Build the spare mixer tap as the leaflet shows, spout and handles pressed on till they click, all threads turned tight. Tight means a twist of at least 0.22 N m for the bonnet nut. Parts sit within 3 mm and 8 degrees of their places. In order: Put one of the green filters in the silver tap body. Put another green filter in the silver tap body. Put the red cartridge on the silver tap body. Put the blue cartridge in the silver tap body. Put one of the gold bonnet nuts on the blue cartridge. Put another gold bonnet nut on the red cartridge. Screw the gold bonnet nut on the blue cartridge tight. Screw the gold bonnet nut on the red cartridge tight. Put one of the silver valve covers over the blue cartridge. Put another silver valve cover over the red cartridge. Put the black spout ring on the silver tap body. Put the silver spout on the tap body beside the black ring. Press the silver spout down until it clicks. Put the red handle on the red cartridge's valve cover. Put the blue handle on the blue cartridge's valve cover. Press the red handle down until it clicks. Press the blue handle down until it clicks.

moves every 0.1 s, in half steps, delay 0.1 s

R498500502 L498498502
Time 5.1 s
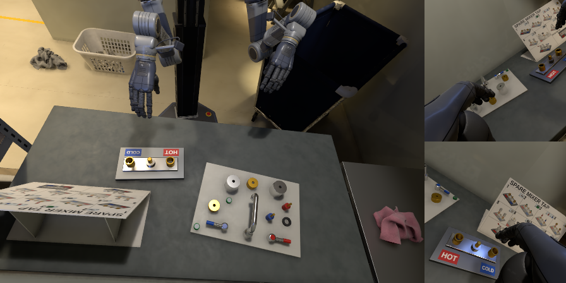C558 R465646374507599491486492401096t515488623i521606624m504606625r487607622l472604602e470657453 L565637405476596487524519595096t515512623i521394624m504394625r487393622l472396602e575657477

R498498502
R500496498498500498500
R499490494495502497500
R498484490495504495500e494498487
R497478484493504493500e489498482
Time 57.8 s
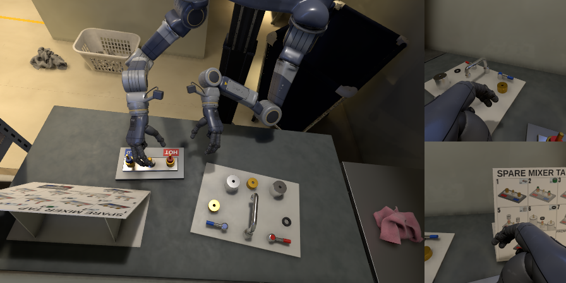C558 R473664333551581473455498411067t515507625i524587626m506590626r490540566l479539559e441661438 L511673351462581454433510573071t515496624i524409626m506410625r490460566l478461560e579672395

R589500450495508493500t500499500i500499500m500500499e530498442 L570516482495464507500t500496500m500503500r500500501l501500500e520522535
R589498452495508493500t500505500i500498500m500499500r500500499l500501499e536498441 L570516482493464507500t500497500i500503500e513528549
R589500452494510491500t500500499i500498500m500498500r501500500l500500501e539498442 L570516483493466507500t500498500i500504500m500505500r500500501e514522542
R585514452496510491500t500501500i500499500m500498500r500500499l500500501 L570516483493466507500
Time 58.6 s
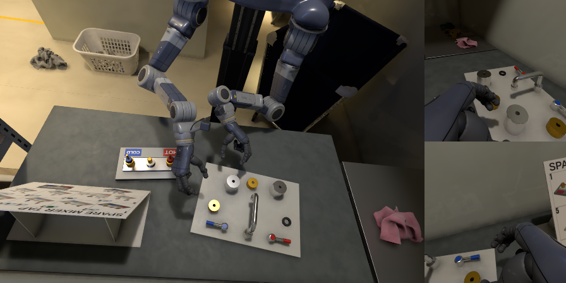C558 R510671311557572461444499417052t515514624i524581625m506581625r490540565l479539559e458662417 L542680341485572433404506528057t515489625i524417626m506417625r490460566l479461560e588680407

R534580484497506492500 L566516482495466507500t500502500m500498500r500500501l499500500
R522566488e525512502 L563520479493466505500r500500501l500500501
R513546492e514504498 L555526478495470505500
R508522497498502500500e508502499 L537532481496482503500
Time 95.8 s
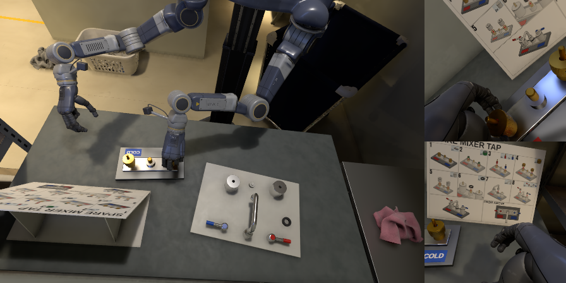C558 R404674368544589485467501406057t515510625i524583626m506583625r490541566l478539560e430652462 L481688341500600500511500599037t515482624i524429625m506430626r490460566l479461560e559656387

Lt501478495i499510497r500500497
L502498502498516500500t501478495i498512497m500511496r500500497l501499497e512500490
L502498502500542500500
L502498502500558500500t501475493i498513497m500512496r500500497
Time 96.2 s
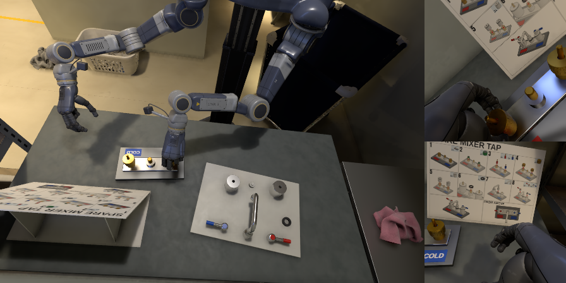C558 R404674368544589485467501406057t515510625i524583626m506583625r490541566l478539560e430652462 L481688341500600500516500599034t516480624i524430625m506431625r490460562l479461556e560657386

L502498502500564500500t500472492i499515496m500513495r500500497l500500498
L500498502500556502500t499469490i499517495m500514494l500500498
L500498502500538502500t497469490r500499497l500500498
L501498504498526500500m500514495l500499498
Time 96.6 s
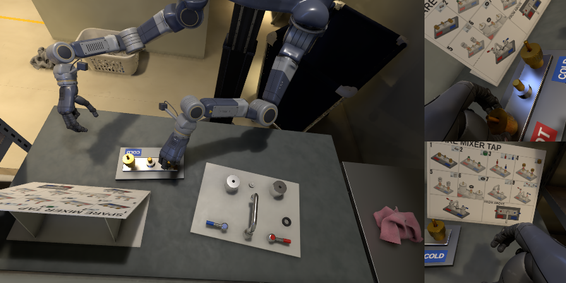C558 R404674368544589485467501406057t515510625i524583626m506583625r490541566l478539560e430652462 L481688341500600500556500583033t520479624i524430625m506432625r491460559l479460553e568660384

L502498502500500500500t494469490i498516496
hold
Lr499499499l500499499
hold
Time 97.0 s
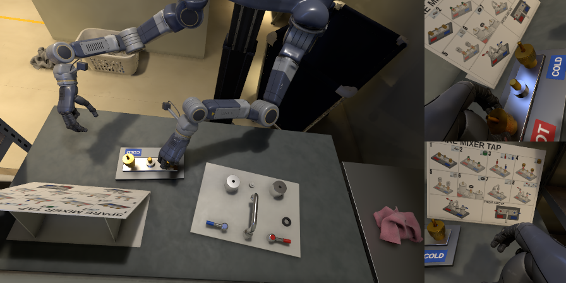C558 R404674368544589485467501406057t515510625i524583626m506583625r490541566l478539560e430652462 L481688341500600501560499580033t519479624i525431625m506432625r491459557l479459551e569660384

hold
L502498502500506500500t494469490r500499499
L502498502500526500500
L502498502500544500500
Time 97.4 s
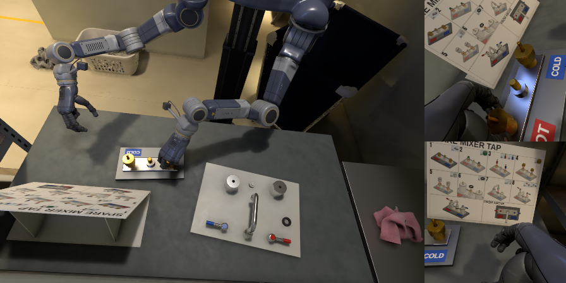C558 R404674368544589485467501406057t515510625i524583626m506583625r490541566l478539560e430652462 L481688341500600501563499578033t519479624i524430625m505431625r490458556l478458551e569660384

L502498502500534502500t492469490
hold
L504498501500504500500
hold
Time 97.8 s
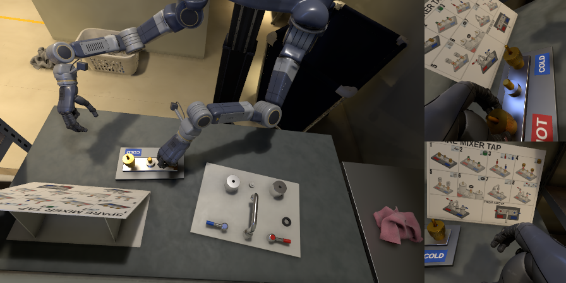C558 R404674368544589485467501406057t515510625i524583626m506583625r490541566l478539560e430652462 L481688341500600501575500566033t520479624i524430625m505432625r490457556l478458551e572660383

R506496501t500496500i500505500m500505500 Lt495477494i498512497m501511496
R530490495500502498500t500495500 Lt497492499i499504499m500504499
R554484486497506496500 L502496502t500501500i500499500m500499500
R580478480497508496500 L502494502t499502500i500498500m500498500
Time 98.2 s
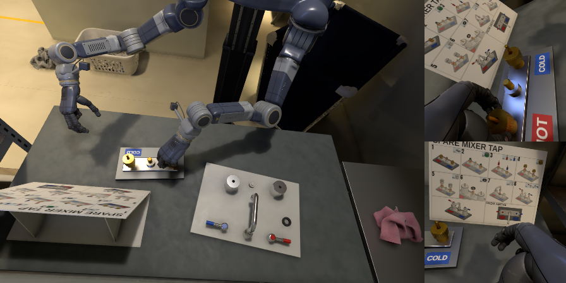C558 R408672367545588484466501406065t515507625i524587626m506587626r490541566l478539560e431653463 L481688341500600501576499565034t521480624i524430625m505431625r490457556l478458551e572660383

R597476475497510494500e521526504 L504490501t499503500i500497500m500497500
R605480473495510495500e522526500 L504482501t499504500i500496500m500496500
R605486473495510495500e524526496 L502476502498502502500t497511500i500488500m500487500r500500503l500501504
R607490471495510493500e525528490 L503474504495502507500t496512500i500485500m501484500r500501503l500501503
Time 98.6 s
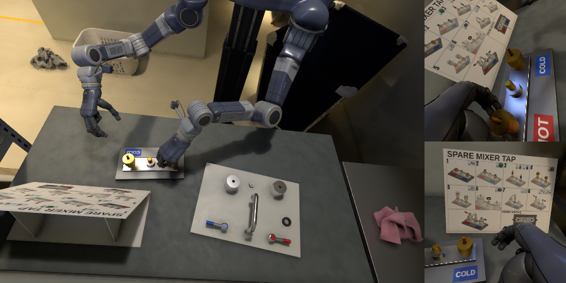C558 R429668361546586478459499409067t515506625i524588626m506588625r490541566l478539560e436659463 L481685341500600501576500565042t520484625i524426626m505427626r490457556l478458551e572659382

R607494471497510492500e525528483 L505474503492500514500t496509500i500488500r500502507l501502506
R607496473497512492500e527526479 L509468503490500522500t497504500r500501504l500501503
R607498473495512495500e528526475 L516462501489500528500r500500504
R609500473495510495500e527524471 L542466497495494527500r500500503l500500502
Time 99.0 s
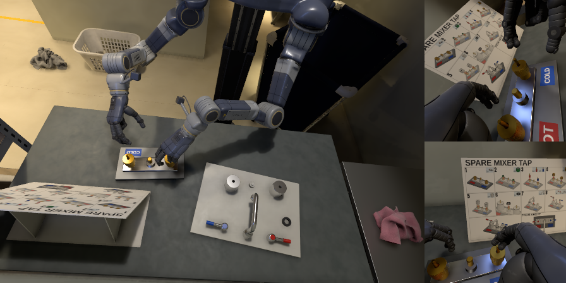C558 R452667354549583472451499413067t515506625i524588626m506588625r490541566l478539560e441665460 L481679341487599494576514564067t516494625i524412626m506413625r490459562l478460556e575662383

R607500471495510493500e526520465 L569476490502490522500t499500500r500500502
R607500471497510492500 L593488484509486517500r500500502
R607500471497510494500 L604500480513484516500r500500502l501500502
R607500473495512495500 L608504479515484516500
